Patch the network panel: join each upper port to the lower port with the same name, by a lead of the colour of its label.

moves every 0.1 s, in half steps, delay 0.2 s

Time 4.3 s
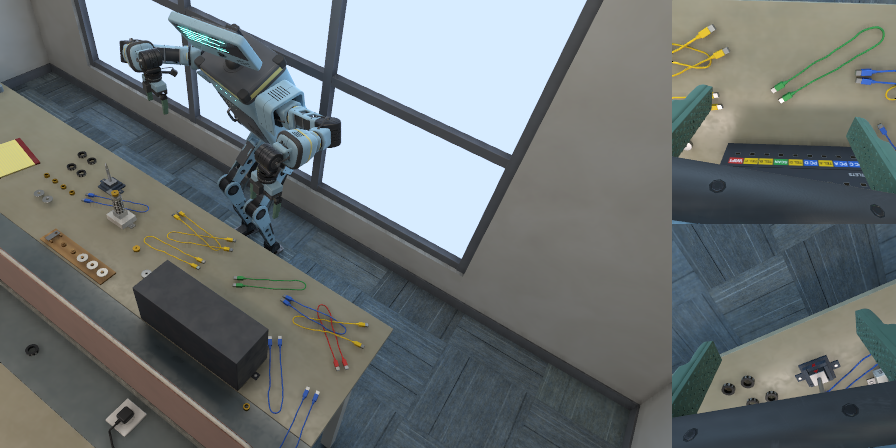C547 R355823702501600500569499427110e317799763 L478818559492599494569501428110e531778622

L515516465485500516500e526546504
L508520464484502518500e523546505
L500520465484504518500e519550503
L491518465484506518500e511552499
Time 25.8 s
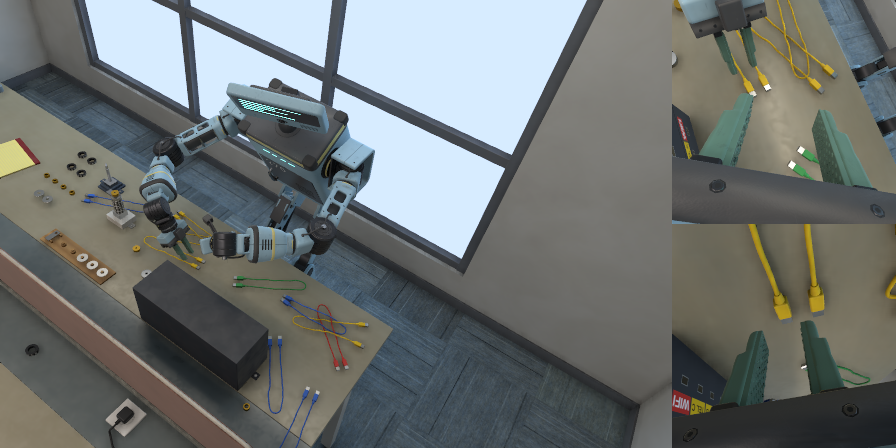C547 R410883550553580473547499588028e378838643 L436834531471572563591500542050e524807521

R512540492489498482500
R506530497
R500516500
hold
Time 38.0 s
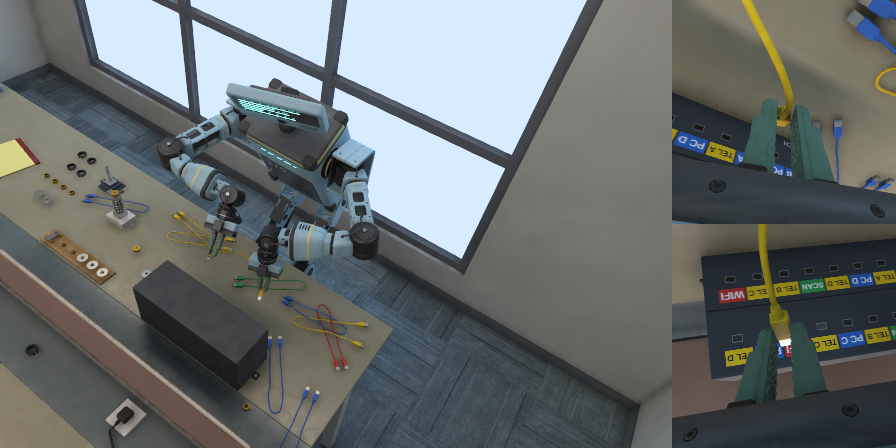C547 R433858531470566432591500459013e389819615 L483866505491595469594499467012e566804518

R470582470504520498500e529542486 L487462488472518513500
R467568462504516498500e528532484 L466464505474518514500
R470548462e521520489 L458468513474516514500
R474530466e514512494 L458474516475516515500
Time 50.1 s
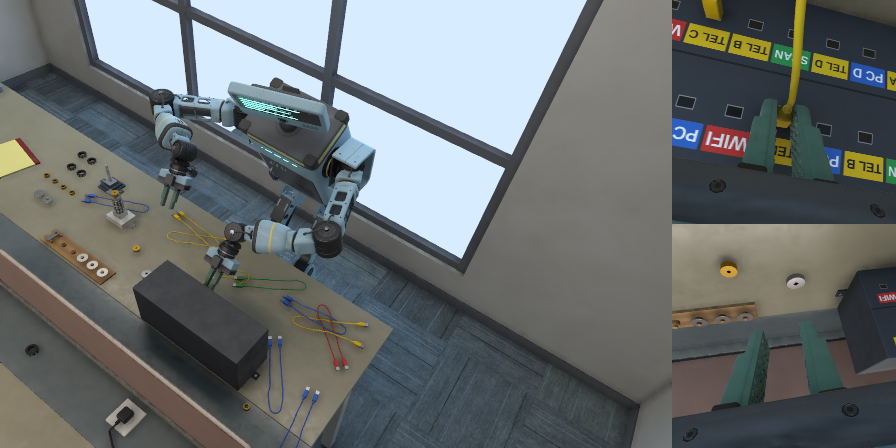C547 R385847580474576441592500460027e365807682 L434861501459570441582500443013e531810519

L499498499500500500514
hold
hold
hold
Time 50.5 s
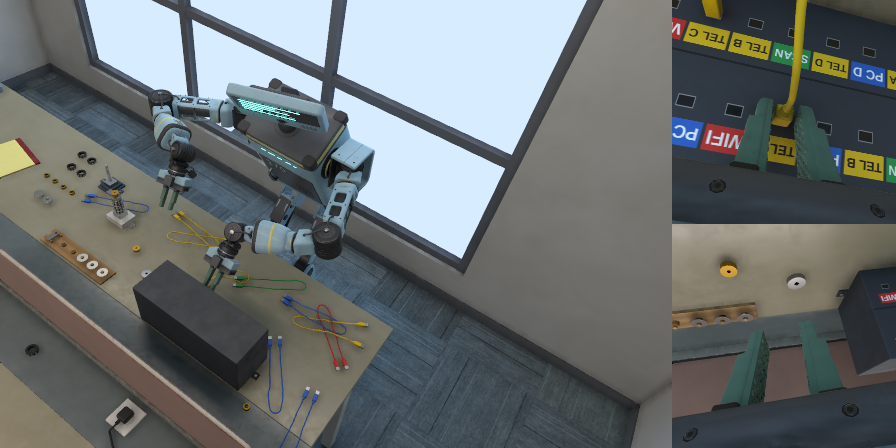C547 R385848579474576441592500460027e365807681 L434861501460570441583500444027e531809519

L500500503
L509486514
L518468527e515478495
L526452537e518468495
L531444544e517466496
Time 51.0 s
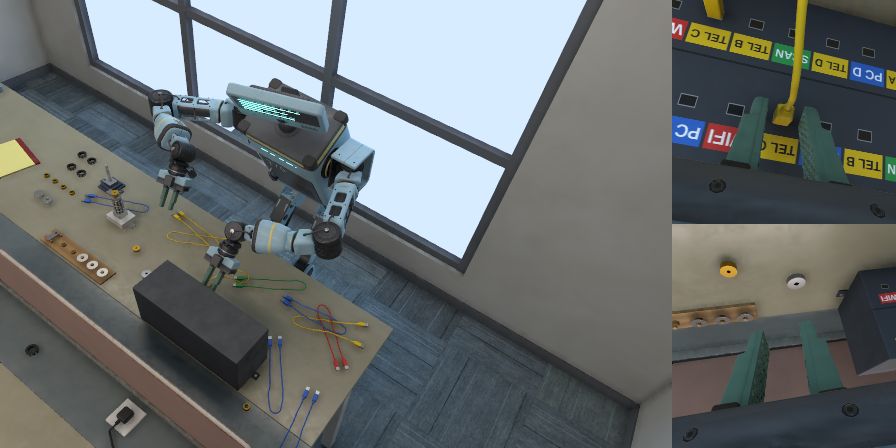C547 R385848579474576441592500460027e365807681 L436859503460570441583500444027e533807519

L532434545503510497500e528462496
L533428544504520496500e542460495
L537424536507526495500e558456496
L543430533508528494500e564458498
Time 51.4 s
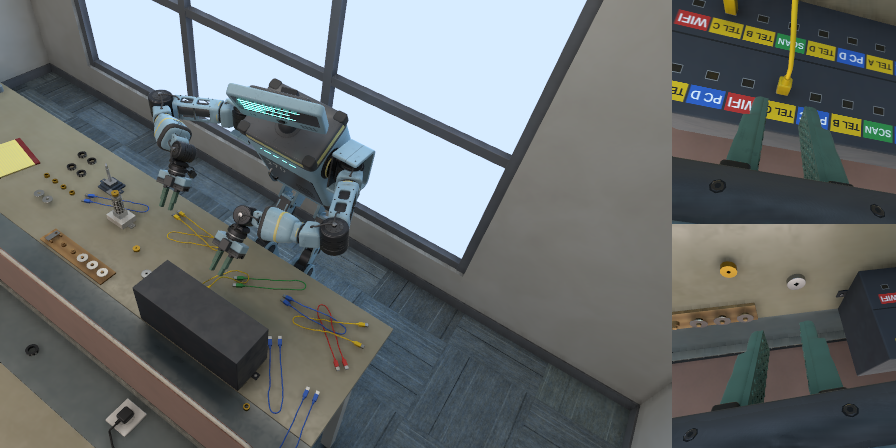C547 R385848579474576441592500460027e365807681 L442845512457571444580500439027e540799518

L554460538507530493500
L565500545507532493500
L557542538507532493500
L542572528507532493500
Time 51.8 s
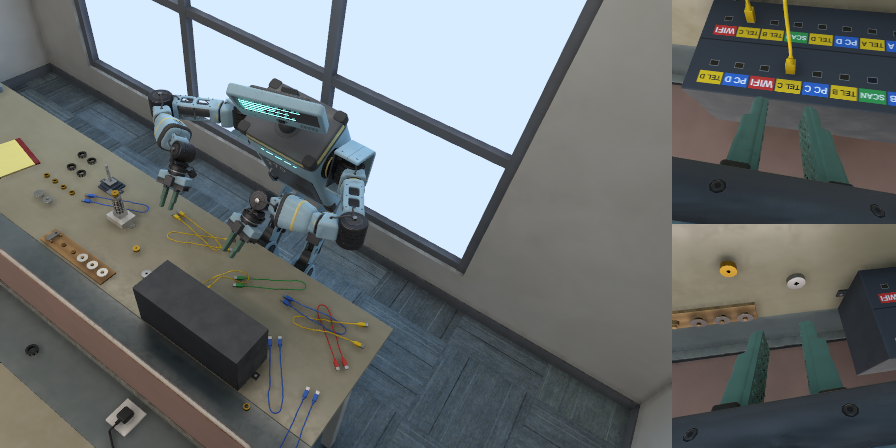C547 R385848579474576441592500460027e365807682 L453834521450575457564499423027e555794517

L526590518505532491500e538540502
L516594515505532491500e524534503
L511596512504534490500
L510594509504532490500
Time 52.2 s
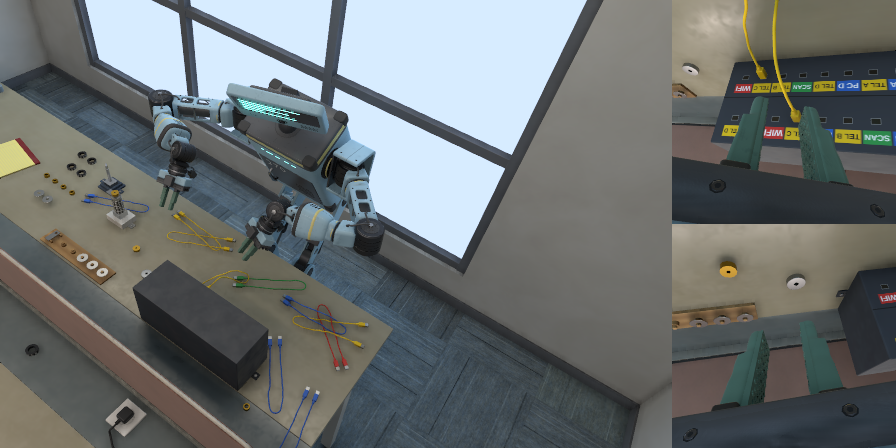C547 R385848579474577441592500460027e365807682 L462850527446580474544500410027e565803518

L509590508502530491500
L505582507502530491500
L502566504501528493500e490514499
L502550504503522494500
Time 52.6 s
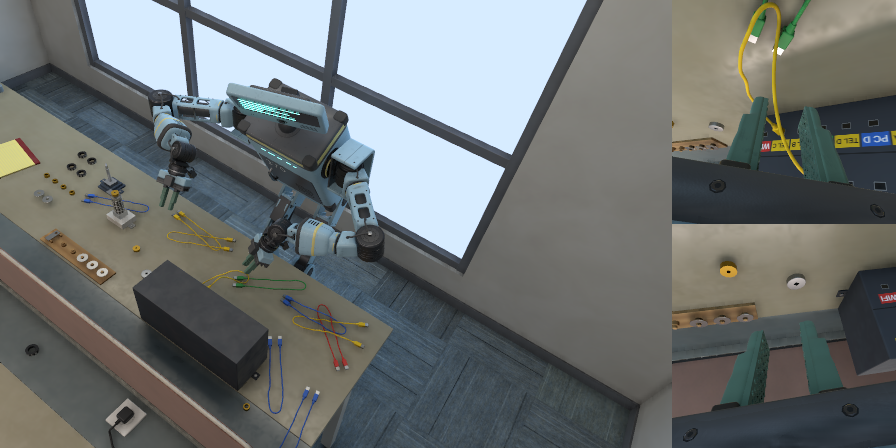C547 R385848579474576441592500460027e365807681 L464871529448585489520499402027e566811518

L501526501501512496500
hold
L500500500
hold
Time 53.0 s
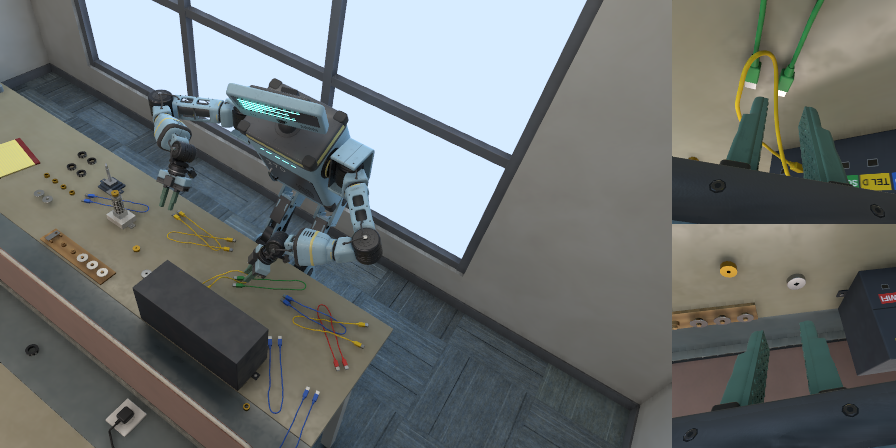C547 R385848579474576441592500460027e365807681 L464880529450587497507500400027e564812518

L500502500500500503488
L510516498499498516500
L518532495497496530500
L518540495498496536500
L513540498498498536500
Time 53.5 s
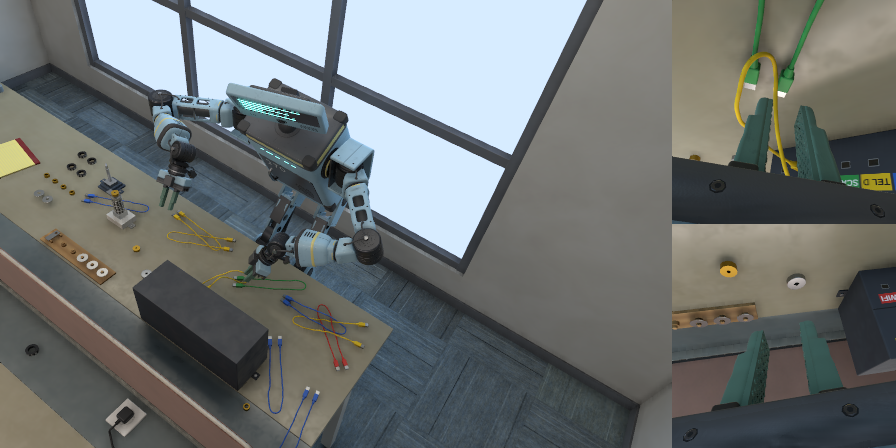C547 R384848579474576441592500460027e365807682 L465882529444582495508500400015e571816520

L507538501497500521500
L503532500499500507500
L499518499
hold
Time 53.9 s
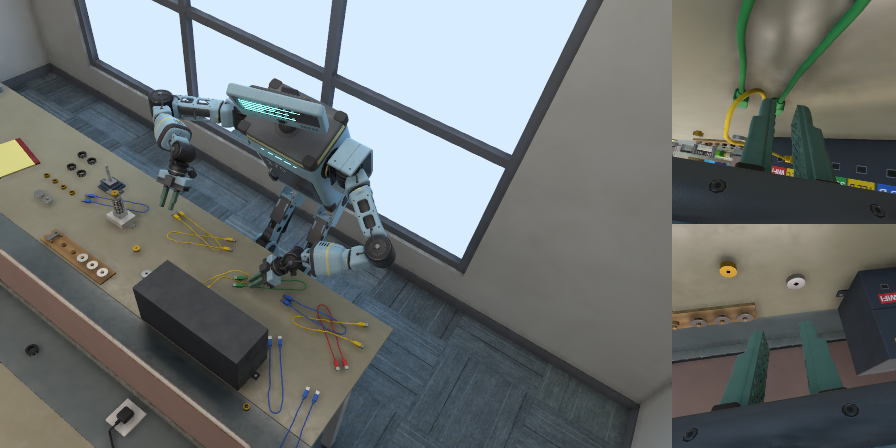C547 R385848579474576441592500460027e365807682 L468891528428570493509500400015e578825524

hold
L500500500500500500485
hold
hold
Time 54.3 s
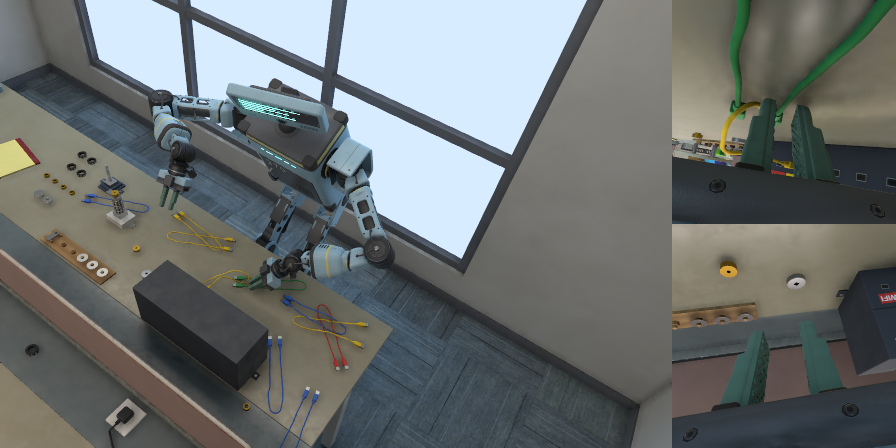C547 R385848579474576441592500460027e365807681 L467892528428569493509500400015e578826524

hold
L503500500
L508500500
L517500499
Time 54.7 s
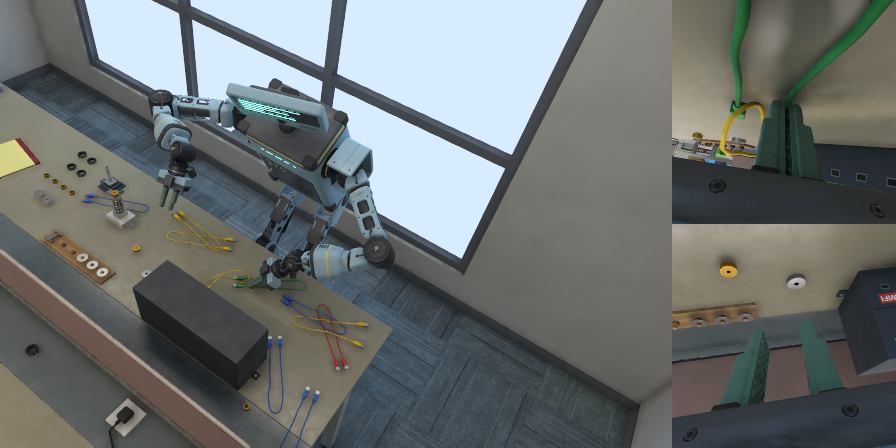C547 R385848579474576441592500460027e365807681 L467892528428569493509500400001e578826524

L525498499
L531498498
L533498500
L533500500
